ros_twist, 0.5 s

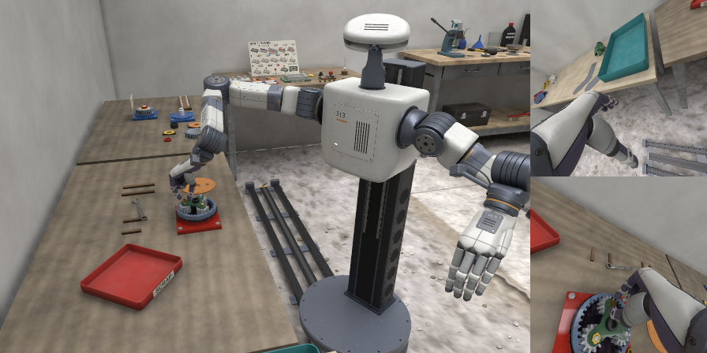R 533 -350 89, 0 1 -100, 57 -82 -1, 8, tips 15 30 124, 15 63 125, 6 43 74, -10 40 66, -22 39 59. L 409 473 188, 0 0 -100, -100 0 0, 96, tips 15 12 123, 21 -106 124, 4 -106 125, -13 -107 122, -28 -104 102. Base. Camera 1121 652 705, -62 -65 -44, -72 69 -1

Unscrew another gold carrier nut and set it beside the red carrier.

right_twist: {linear: {x: 0.000, y: 0.002, z: -0.006}, angular: {x: 0.00, y: 0.00, z: -2.01}}
right_gripper: {position: 0.008}
right_thumb: {thumb_x: 0.000, thumb_y: 0.000, thumb_z: 0.000}
right_index: {index_x: 0.000, index_y: 0.000, index_z: 0.000}
right_middle: {middle_x: 0.000, middle_y: 0.000, middle_z: 0.000}
right_ring: {ring_x: 0.000, ring_y: 0.000, ring_z: 0.000}
right_little: {little_x: 0.000, little_y: 0.000, little_z: 0.000}
left_twist: {linear: {x: 0.000, y: 0.000, z: 0.000}, angular: {x: 0.00, y: 0.00, z: 0.00}}
left_gripper: {position: 0.096}
left_thumb: {thumb_x: 0.000, thumb_y: 0.000, thumb_z: 0.000}
left_index: {index_x: 0.000, index_y: 0.000, index_z: 0.000}
left_middle: {middle_x: 0.000, middle_y: 0.000, middle_z: 0.000}
left_ring: {ring_x: 0.000, ring_y: 0.000, ring_z: 0.000}
left_little: {little_x: 0.000, little_y: 0.000, little_z: 0.000}
cmd_vel: {linear: {x: 0.000, y: 0.000}, angular: {z: 0.000}}
